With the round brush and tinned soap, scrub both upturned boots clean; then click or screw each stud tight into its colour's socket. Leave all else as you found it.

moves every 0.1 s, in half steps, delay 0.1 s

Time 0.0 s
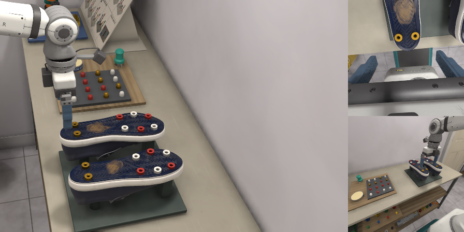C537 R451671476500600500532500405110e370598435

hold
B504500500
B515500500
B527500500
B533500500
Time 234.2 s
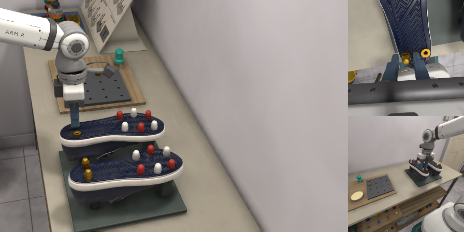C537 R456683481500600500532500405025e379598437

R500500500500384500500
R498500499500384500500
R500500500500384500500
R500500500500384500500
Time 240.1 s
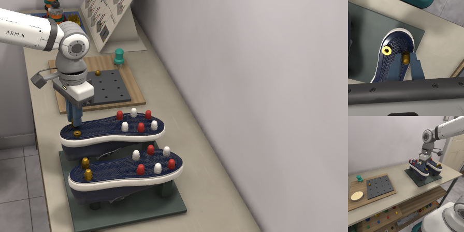C537 R456683481500600500431500572014e379598437

hold
R502498501500500500511
hold
hold
hold
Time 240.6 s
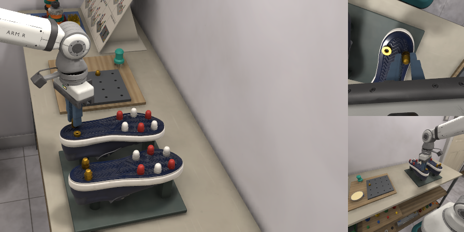C537 R456683481499600500431500573014e380598437

hold
hold
R498500499
hold
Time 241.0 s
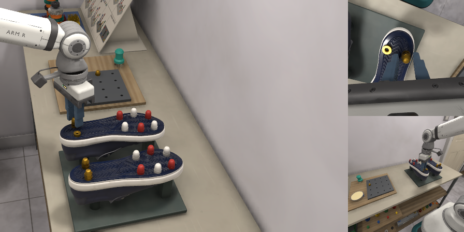C537 R457683481500600500431500573025e380598437

R500500500500476500500
R500500500500432500500
R500500500500398500500
R500500500500386500500
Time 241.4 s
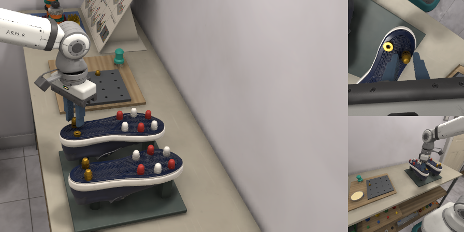C537 R456683481500600500413500549025e379598437

R500500500500386500500
R500500500500384500500
R500500500500384500500
R500500500500384500500
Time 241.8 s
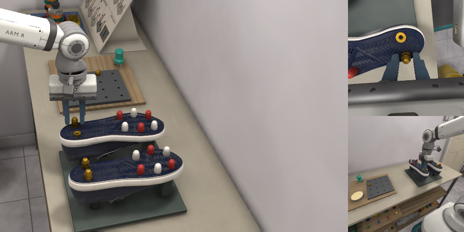C537 R456683481500600500404500472025e379598437

R500500500499386502500
R500500500500386500500
R500500500500384500500
R500498500500384500500
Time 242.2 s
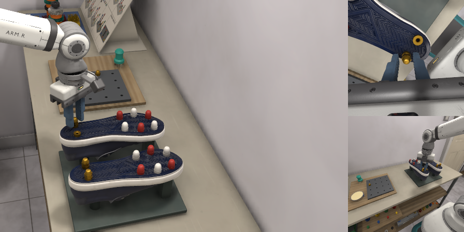C537 R456683481500600500453500411025e379598437

R500498500498384499500
R500500500498384499500
R498500499500384500500
R500500500499386502500
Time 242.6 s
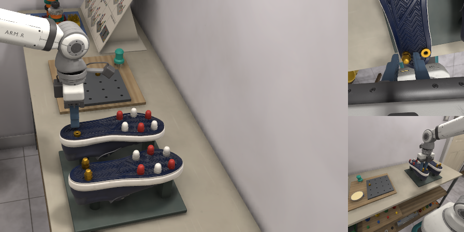C537 R456683481500600500532500405025e379598437

R500500500499386502500
R500500500498384499500
R500500500500384500500
R500500500500384500500
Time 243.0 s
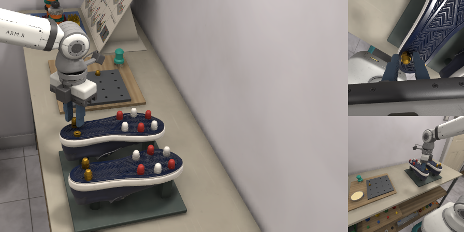C537 R456683481500600500591500458025e379598437

R502500501500386500500
R500500500500384500500
R500498500500384500500
R500500500498384499500
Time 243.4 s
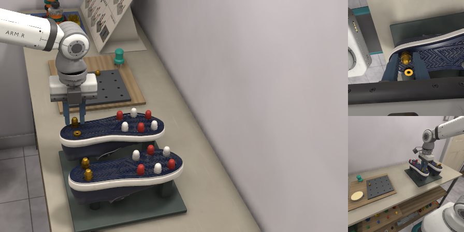C537 R456683481500600500593500536025e379598437

R500500500498386499500
R500500500500386500500
R500500500500408500500
R500500500500450500500
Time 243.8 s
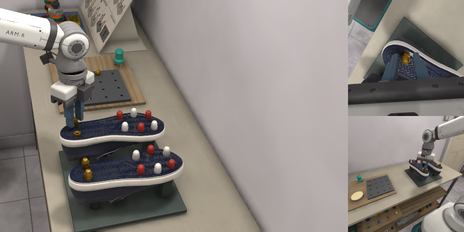C537 R456683481500600500540500592025e379598437

hold
hold
hold
R500498500500502500474
hold
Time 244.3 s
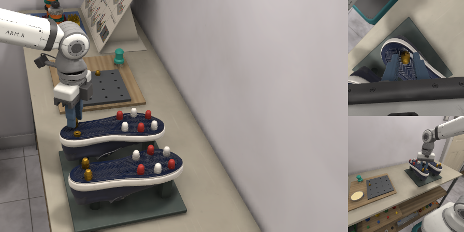C537 R456683481500600500528500596025e379598437

R500500500500500500500
hold
R500500500
hold
R500500500500508500500
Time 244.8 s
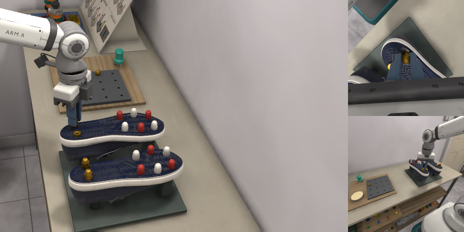C537 R456683481500600500528500596014e379598437

R500500500500544500500
R500500500500586500500
R500500500500610500500
R500500500500614500500
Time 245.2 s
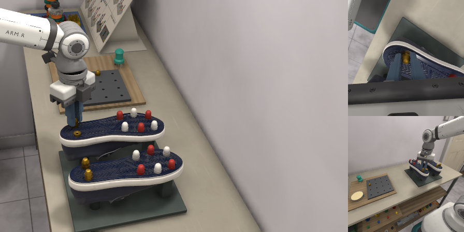C537 R456683481500600500563500578014e379598437

R500500500501614498500
R500500500501616498500
R500500500501616498500
R500500500500610500500
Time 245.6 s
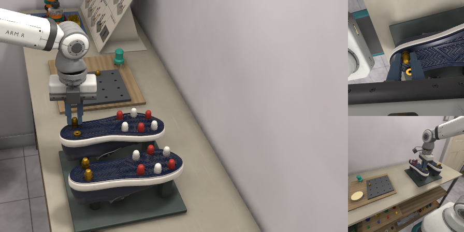C537 R456683481500600500600500509014e379598437

R500500500500586500500
R500500500501558498500
R500500500501542498500
R500500500500538500500
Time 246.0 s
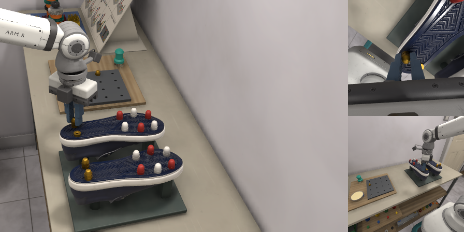C537 R456683481500600500590500456014e379598437

R500500500500538500500
R502500501500542500500
R502500501501568498500
R502500501501596498500
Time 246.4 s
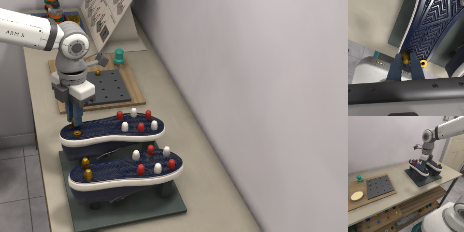C537 R456683481500600500573500432014e379598437

R502500501501612498500
R502500501500614500500
R502500501501614498500
R502500501501616498500
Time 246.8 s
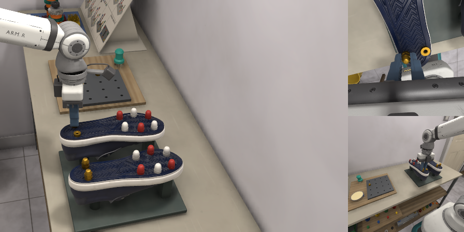C537 R456683481499600500505500400014e380598437

R502500501501616498500
R500500500501610498500
R500500500501586498500
R500500500501558498500
